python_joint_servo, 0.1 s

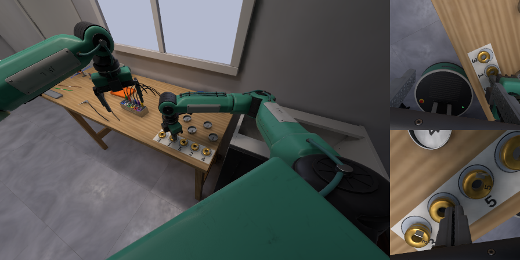R joints 70 38 -78 109 75 -95 -27, 536 -144 30, -1 0 -100, -100 -9 1, 2. L joints 96 14 -80 82 -86 103 -111, 614 0 241, 0 0 -100, 0 -100 0, 110. Torso joints 585. Camera 125 -38 553, 58 -32 -75, -48 -88 0
right.servo_j([1.220, 0.661, -1.355, 1.895, 1.313, -1.651, -0.473])
right.gripper.move(0.002)
left.servo_j([1.679, 0.249, -1.391, 1.431, -1.496, 1.789, -1.942])
left.gripper.move(0.110)
torso.move(0.585)

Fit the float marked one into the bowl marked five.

right.gripper.move(0.000)
